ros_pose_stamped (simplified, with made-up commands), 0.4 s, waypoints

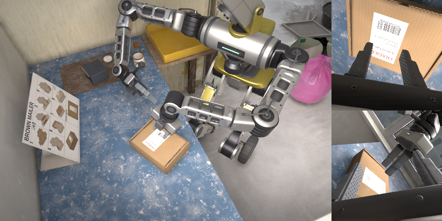R 400 -191 171, 17 99 -4, 41 -3 91, 80. L 486 -78 120, 12 -27 -96, 8 96 -26, 44. Base. Camera 887 305 975, -46 -40 -79, -60 80 -5
right_pose: {position: {x: 0.3998, y: -0.1906, z: 0.1713}, orientation: {x: -0.208, y: -0.692, z: -0.686, w: 0.086}}
right_gripper: {position: 0.0799}
left_pose: {position: {x: 0.4859, y: -0.0785, z: 0.1201}, orientation: {x: 0.033, y: 0.989, z: -0.133, w: 0.063}}
left_gripper: {position: 0.0438}
base: {forward: 0.0000, left: 0.0000, turn_left: 0.000}

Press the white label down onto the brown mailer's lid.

right_pose: {position: {x: 0.3999, y: -0.1904, z: 0.1712}, orientation: {x: -0.208, y: -0.693, z: -0.685, w: 0.087}}
left_pose: {position: {x: 0.5041, y: -0.0070, z: 0.1676}, orientation: {x: 0.032, y: 0.989, z: -0.133, w: 0.062}}
left_gripper: {position: 0.0820}
